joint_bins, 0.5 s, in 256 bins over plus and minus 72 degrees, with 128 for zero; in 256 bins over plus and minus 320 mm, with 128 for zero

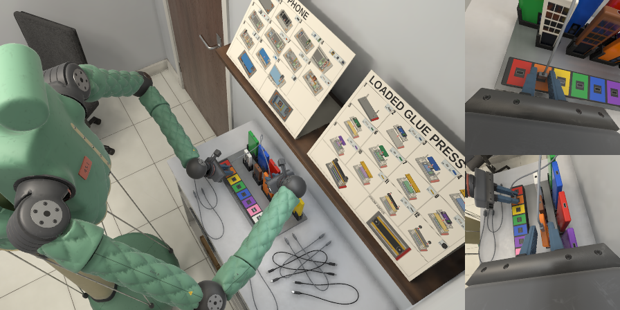R joints 51 21 -65 81 93 -72 -71, 769 98 184, -28 63 -72, 91 42 2, 23. L joints 19 44 -64 118 -11 -86 93, 599 224 61, 65 31 -70, 43 -90 0, 23. Torso joints 916. Base. Camera 578 -699 1625, 2 54 -84, 100 -9 -3

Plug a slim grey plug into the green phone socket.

131 132 131 130 132 122 128 53 127 128 127 139 127 117 127 53 128 128 128 128
